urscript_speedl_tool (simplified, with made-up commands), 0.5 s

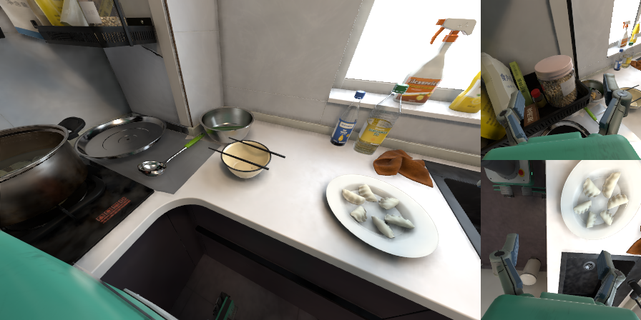R 394 220 126, 0 100 0, 56 0 83, 116. L -470 -77 568, 72 15 68, 69 0 -72, 116. Base. Head 24 40. Camera 1253, 0 65 76, 100 0 0

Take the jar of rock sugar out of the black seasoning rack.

right: speedl(in_tool([-0.001, 0.000, 0.000, 0.00, 0.00, 0.00]), a=5)
right: rq_move(0)
left: speedl(in_tool([0.000, -0.028, 0.000, 0.01, 0.00, 0.00]), a=5)
left: rq_move(0)
set_base([0.000, 0.000, 0.000])
set_head([0.00, 0.00])
